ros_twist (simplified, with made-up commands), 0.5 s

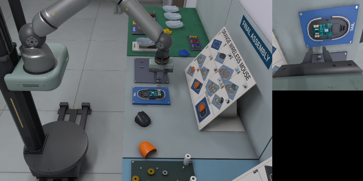R 630 -69 848, 0 0 -100, -100 2 0, 31. Base. Camera 494 -1045 1648, 2 75 -66, 100 0 2

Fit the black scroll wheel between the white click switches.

twist: {linear: {x: 0.014, y: 0.215, z: 0.002}, angular: {x: 0.00, y: 0.00, z: -0.06}}
gripper: {position: 0.031}
cmd_vel: {linear: {x: 0.000, y: 0.000}, angular: {z: 0.000}}
